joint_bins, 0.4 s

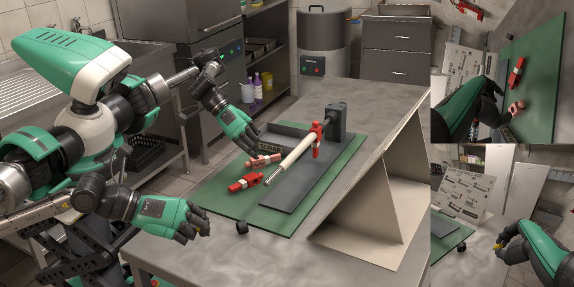R joints 107 78 -72 108 92 -46 38, 613 -254 115, 24 50 -83, 96 1 28, 7, tips 15 35 124, 24 57 125, 6 57 125, -10 43 56, -22 42 51. L joints 130 56 -94 125 66 -70 20, 554 135 70, 39 35 -85, -70 71 -3, 26, tips 15 -19 124, 15 -75 126, 7 -44 74, -10 -40 66, -21 -39 59. Torso joints 118. Base. Camera 1001 -807 647, -45 76 -46, 88 46 -10

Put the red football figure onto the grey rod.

128 128 128 128 128 128 128 0 128 128 128 128 128 128 128 128 128 128 128 128 128 128 128 122 103 139 98 157 124 158 68 128 128 128 128 128 128 128 128 128 128 128 128 128 128 128 128 128 128 128
